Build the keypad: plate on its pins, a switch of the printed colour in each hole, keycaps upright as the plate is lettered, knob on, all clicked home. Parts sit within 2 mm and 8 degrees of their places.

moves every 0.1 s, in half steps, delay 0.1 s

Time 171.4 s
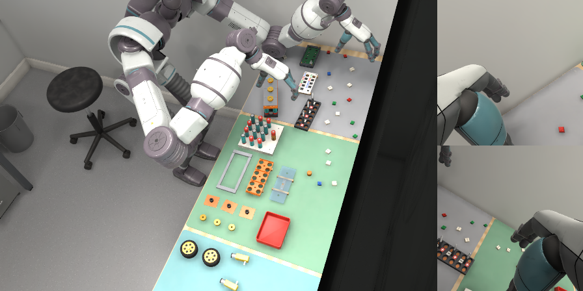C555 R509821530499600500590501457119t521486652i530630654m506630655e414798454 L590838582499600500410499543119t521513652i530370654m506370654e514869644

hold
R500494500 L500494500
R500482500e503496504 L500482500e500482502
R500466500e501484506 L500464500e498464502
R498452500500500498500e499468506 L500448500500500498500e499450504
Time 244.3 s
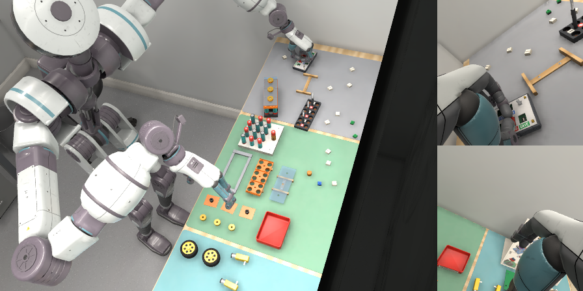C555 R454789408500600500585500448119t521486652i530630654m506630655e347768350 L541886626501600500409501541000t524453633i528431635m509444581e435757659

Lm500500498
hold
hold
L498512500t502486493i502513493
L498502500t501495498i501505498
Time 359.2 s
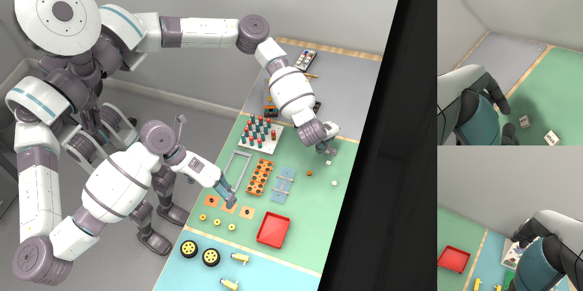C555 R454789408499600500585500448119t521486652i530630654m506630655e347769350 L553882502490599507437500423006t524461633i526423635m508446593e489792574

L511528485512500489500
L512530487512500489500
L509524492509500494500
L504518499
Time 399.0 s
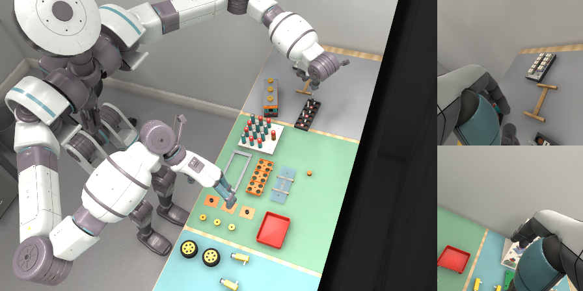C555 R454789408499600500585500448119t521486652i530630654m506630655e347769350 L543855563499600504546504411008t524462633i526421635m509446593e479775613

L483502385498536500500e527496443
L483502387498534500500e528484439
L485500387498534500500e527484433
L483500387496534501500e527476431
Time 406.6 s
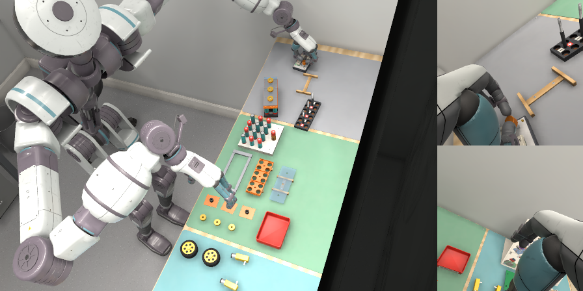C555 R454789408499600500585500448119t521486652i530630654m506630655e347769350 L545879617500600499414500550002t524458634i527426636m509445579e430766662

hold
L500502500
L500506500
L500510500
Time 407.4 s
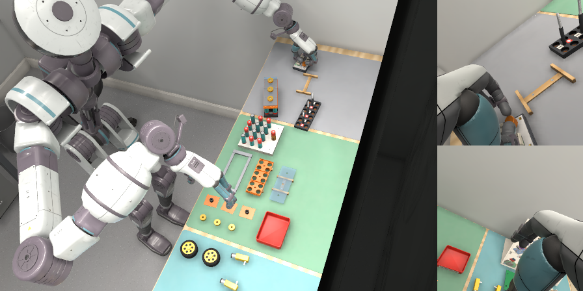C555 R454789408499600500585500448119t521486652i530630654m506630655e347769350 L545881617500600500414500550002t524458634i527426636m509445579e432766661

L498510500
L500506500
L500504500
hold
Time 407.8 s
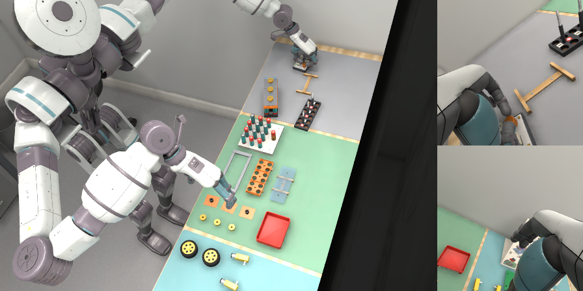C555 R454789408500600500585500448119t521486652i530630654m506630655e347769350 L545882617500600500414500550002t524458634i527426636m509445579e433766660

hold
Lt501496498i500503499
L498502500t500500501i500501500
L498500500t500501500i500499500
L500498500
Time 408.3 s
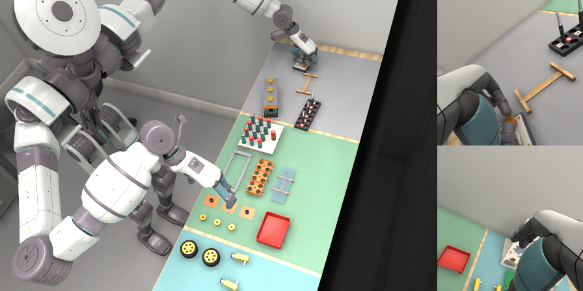C555 R454789408499600500585500448119t521486652i530630654m506630655e347769350 L545882617500600500414500550003t524458634i527426636m509445579e433766660

L500494498t500502500i500498500
L498490498t500502500i500498500m500501505
L498492500500500498500m500500507
L500496500t500497500i500502500m500500513
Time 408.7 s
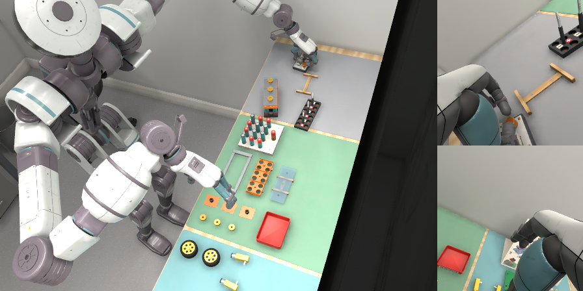C555 R454789408499600500585500448119t521486652i530630654m506630655e347769350 L545881617500600500414500550005t524460634i527424636m509445580e432766661

Lt500494500i500505500
Li500505500
L500502500t500496500i500505500
L500504500t500497500i501505500
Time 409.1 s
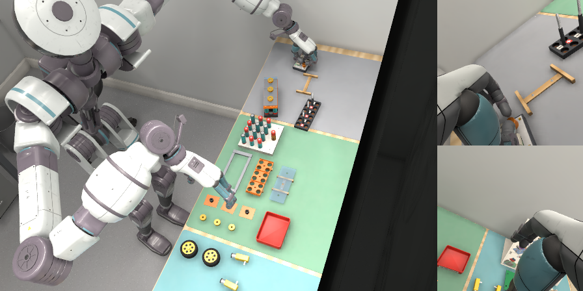C555 R454789408499600500585500448119t521486652i530630654m506630655e347769350 L545881617501600499414501550000t524456634i527427636m509446593e431766661

L500504500500500498500t500497500i501505500
L500504500t500496500i500505500
L498506500t500496500i500503500
L500512500t501498498i501503498m500500499
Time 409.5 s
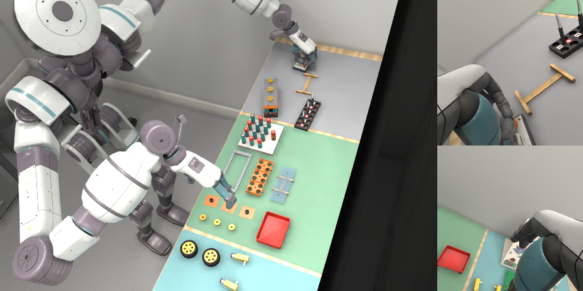C555 R454789408499600500585500448119t521486652i530630654m506630655e347769350 L545881617501600499414502550000t524452634i528433636m509445593e431766661

L500520502t502490494i502510494m500500497
L498526502t503481489i504518489m500501496
L499524504t504477486i504522486m500500496
Lm500500496
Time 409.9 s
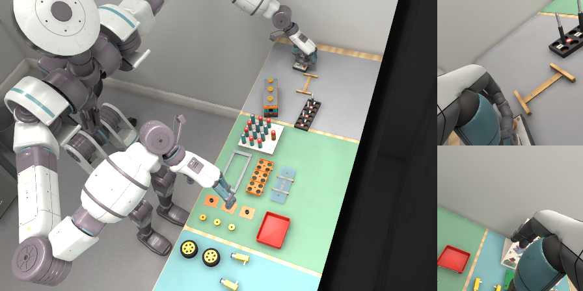C555 R454789408500600500585500448119t521486652i530630654m506630655e347769350 L545882617502600499414502550000t524450632i528436633m509446590e433766660

L497522505m500500496
Li504520487m500500496
L496520503m500500496
L496508503m500500496
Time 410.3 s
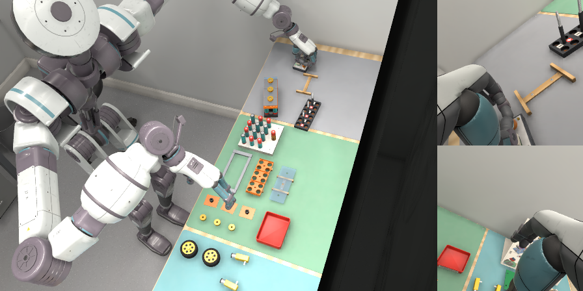C555 R454790408500600500585500448119t521486652i530630654m506630655e347769350 L545883617502600499414502550000t524450632i529436633m509446585e433766660

L496494503t504478487
L498478502t502489496i501509496m500500501
L500462502t499512507i497486507m500500507
L500444500t496526510i494468511m499500511
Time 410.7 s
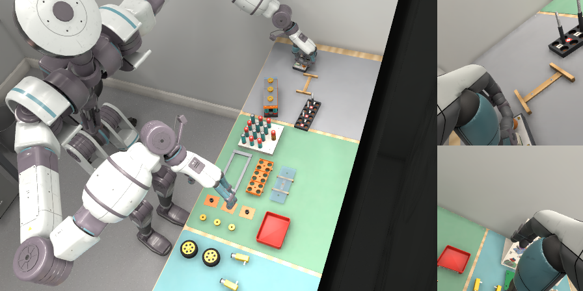C555 R454790408499600500585500448119t521486652i530630654m506630655e347769350 L545882617501600499414501550000t524449632i528436634m509446582e431766661

L496430501t499531509i495467509
L493416507t499523505
L486414513
L478428523
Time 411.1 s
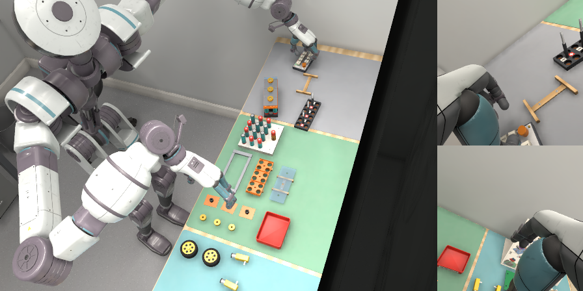C555 R454789408500600500585500448119t521486652i530630654m506630655e347769350 L544867618502600499414502550033t522478643i523404645m508446593e424764665

L471446530
L473468528
L482482522t501500500
L492494510
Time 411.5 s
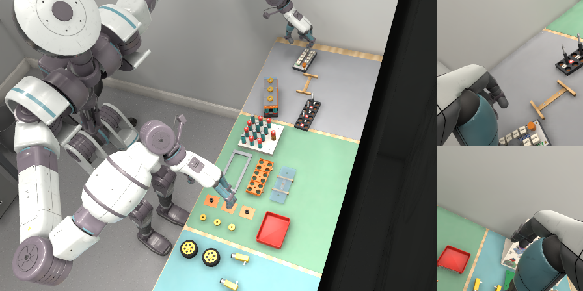C555 R454789408500600500585500448119t521486652i530630654m506630655e347769350 L539855623502600499413502550038t522482643i523402645m508446593e414763669

hold
hold
hold
hold
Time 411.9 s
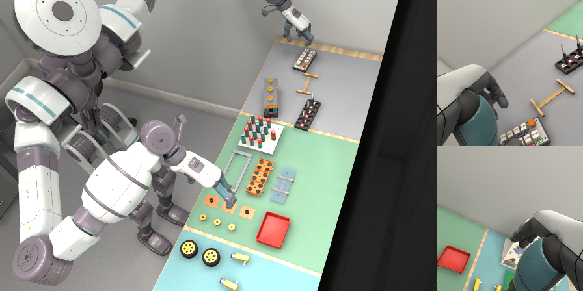C555 R454789408499600500585500448119t521486652i530630654m506630655e347769350 L538854624502600499414502550038t523482643i523402645m508446593e412763669

hold
hold
hold
hold
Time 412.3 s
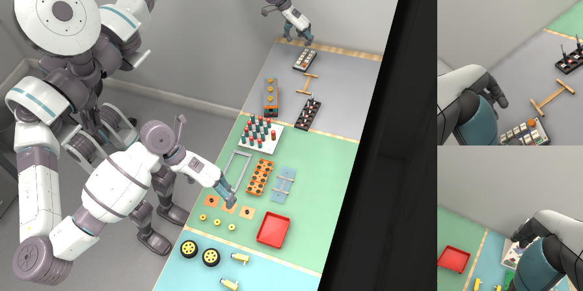C555 R454789408500600500585500448119t521486652i530630654m506630655e347769350 L538854624501600499414502550038t523482643i523402645m508446593e412763669

hold
hold
hold
hold
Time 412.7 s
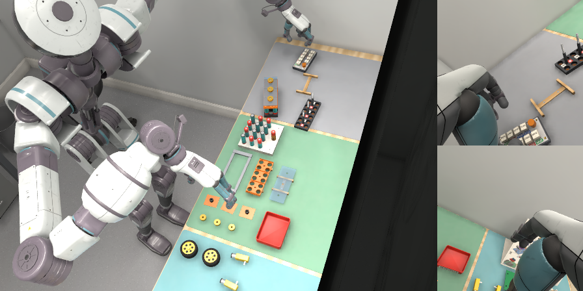C555 R454789408499600500585500448119t521486652i530630654m506630655e347769350 L538854624501600499414502550038t523482643i523402645m508446593e412763669

done
